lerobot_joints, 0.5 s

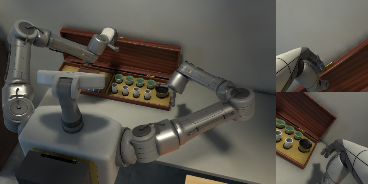R joints 76 73 -84 108 -124 55 -110, 623 -277 155, 1 0 -100, 100 -6 1, 90, tips 10 -2 134, 26 104 136, 7 104 135, -11 43 71. L joints 97 47 -110 99 21 -57 114, 809 97 283, 47 0 -88, -88 -1 -47, 29, tips 15 -28 135, 25 -74 135, 6 -74 136, -12 -74 132. Torso joints 744. Base. Camera -555 -356 1382, 68 16 -72, 24 -97 2
{"right_j1.pos": 76.4, "right_j2.pos": 73.2, "right_j3.pos": -83.7, "right_j4.pos": 108.1, "right_j5.pos": -124.5, "right_j6.pos": 55.4, "right_j7.pos": -110.2, "right_grip.pos": 87, "right_thumb_x.pos": 10.0, "right_thumb_y.pos": -1.8, "right_thumb_z.pos": 133.9, "right_index_x.pos": 25.9, "right_index_y.pos": 104.2, "right_index_z.pos": 135.6, "right_middle_x.pos": 7.1, "right_middle_y.pos": 104.2, "right_middle_z.pos": 135.4, "right_ring_x.pos": -10.8, "right_ring_y.pos": 43.3, "right_ring_z.pos": 71.2, "left_j1.pos": 97.2, "left_j2.pos": 46.9, "left_j3.pos": -109.9, "left_j4.pos": 99.1, "left_j5.pos": 21.3, "left_j6.pos": -56.6, "left_j7.pos": 114.2, "left_grip.pos": 28, "left_thumb_x.pos": 14.8, "left_thumb_y.pos": -28.2, "left_thumb_z.pos": 134.6, "left_index_x.pos": 24.5, "left_index_y.pos": -73.7, "left_index_z.pos": 135.4, "left_middle_x.pos": 6.3, "left_middle_y.pos": -73.7, "left_middle_z.pos": 135.6, "left_ring_x.pos": -11.5, "left_ring_y.pos": -74.1, "left_ring_z.pos": 131.6, "t1.pos": 744.1, "forward.pos": 0.0, "left.pos": 0.0, "turn_left.pos": 0.0}

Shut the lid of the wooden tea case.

{"right_j1.pos": 75.4, "right_j2.pos": 81.0, "right_j3.pos": -84.0, "right_j4.pos": 115.3, "right_j5.pos": -124.4, "right_j6.pos": 54.9, "right_j7.pos": -109.3, "right_grip.pos": 87, "right_thumb_x.pos": 9.5, "right_thumb_y.pos": -2.7, "right_thumb_z.pos": 133.9, "right_index_x.pos": 25.9, "right_index_y.pos": 104.3, "right_index_z.pos": 135.6, "right_middle_x.pos": 7.1, "right_middle_y.pos": 104.4, "right_middle_z.pos": 135.4, "right_ring_x.pos": -10.8, "right_ring_y.pos": 43.6, "right_ring_z.pos": 70.6, "left_j1.pos": 93.9, "left_j2.pos": 41.4, "left_j3.pos": -109.4, "left_j4.pos": 87.4, "left_j5.pos": 14.8, "left_j6.pos": -53.3, "left_j7.pos": 116.8, "left_grip.pos": 28, "left_thumb_x.pos": 14.4, "left_thumb_y.pos": -28.1, "left_thumb_z.pos": 134.6, "left_index_x.pos": 24.5, "left_index_y.pos": -73.6, "left_index_z.pos": 136.2, "left_middle_x.pos": 6.2, "left_middle_y.pos": -73.7, "left_middle_z.pos": 135.6, "left_ring_x.pos": -11.5, "left_ring_y.pos": -74.2, "left_ring_z.pos": 131.6, "t1.pos": 743.6, "forward.pos": 0.0, "left.pos": -0.1, "turn_left.pos": 0.0}
